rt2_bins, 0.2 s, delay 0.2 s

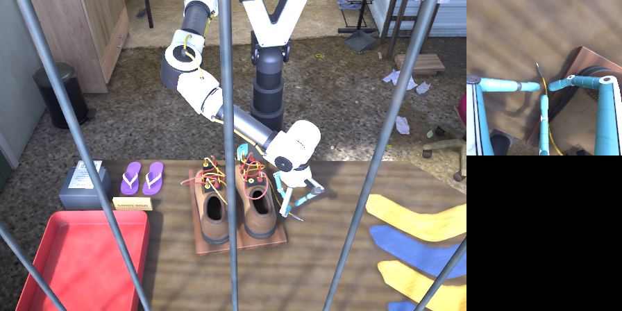R 584 -51 824, 0 -2 -100, -8 -100 2, 19, tips 0 -16 168, 13 8 168, -14 8 167. Base. Camera 1298 -305 1835, -69 8 -72, 14 99 -2

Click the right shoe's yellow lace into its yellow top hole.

0 128 128 119 126 127 129 227 128 128 128 128 128 128 128 128 128 128 128 128
